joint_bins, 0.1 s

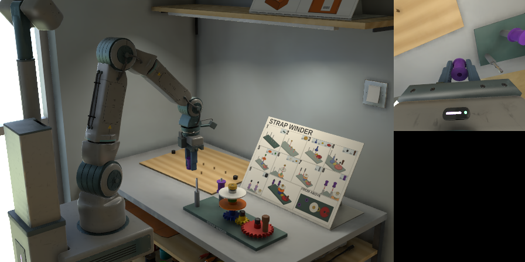R joints -21 10 -18 124 5 47 11, 440 30 129, 1 0 -100, -18 -98 -1, 30. Torso joints 486. Base. Camera -577 -1307 793, 59 75 -30, 79 -62 -1

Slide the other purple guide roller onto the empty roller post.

134 122 124 133 126 129 119 58 128 128 128 128
